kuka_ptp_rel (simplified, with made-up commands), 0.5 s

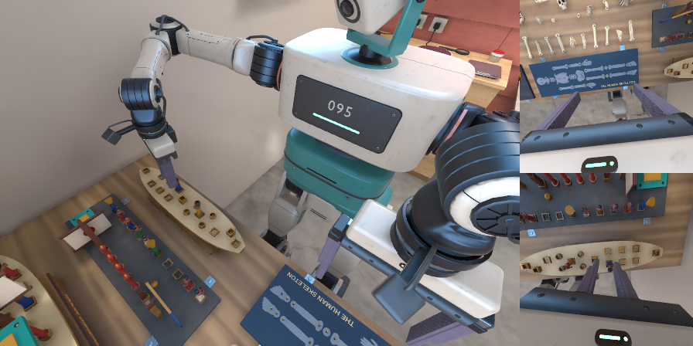R joints 108 78 -108 125 -88 88 60, 353 -345 133, 0 -3 -100, -24 -97 3, 35. L joints 106 48 -82 117 -70 103 -108, 370 189 266, 0 0 -100, 0 -100 0, 128. Torso joints 329. Base. Camera 560 134 644, -55 -42 -72, -63 78 3

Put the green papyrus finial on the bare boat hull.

R: PTP_REL {A1 -4.86, A2 -18.41, A3 3.02, A4 -17.68, A5 3.63, A6 -3.72, A7 44.77}
L: PTP_REL {A1 0.03, A2 -0.02, A3 0.01, A4 0.04, A5 0.02, A6 0.00, A7 0.07}
